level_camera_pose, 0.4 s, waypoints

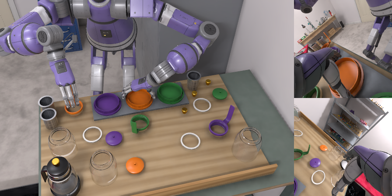R -283 849 797, 0 100 0, 39 -1 -92, 96, tips 15 -12 123, 21 106 124, 4 106 125, -13 107 122. L -39 1080 994, -4 100 3, 99 4 -12, 96, tips 14 23 117, 22 -116 118, 4 -117 119, -13 -116 116. Base. Camera 1125, 0 74 67, 100 0 0
R429712449500600500539499408096t500500500i500500500m500500500r500500500 L490770498496600503599504488096t500500500i500500500m500500500r500500500 B500500500

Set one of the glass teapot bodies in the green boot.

L490763498t501500500i499500500m500499500r500498499
